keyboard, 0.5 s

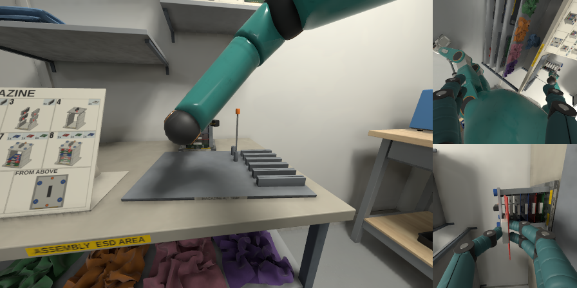R -82 55 523, -6 2 100, -1 100 -2, 5, tips 0 -10 144, 12 12 146, -12 12 146. L -242 145 -363, 21 58 79, -25 -75 62, 126, tips 0 75 145, 12 -74 147, -12 -74 147. Base. Head -46 16. Camera 230, 0 28 96, 100 0 0

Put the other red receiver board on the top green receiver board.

R> r1 w12 k1 x5
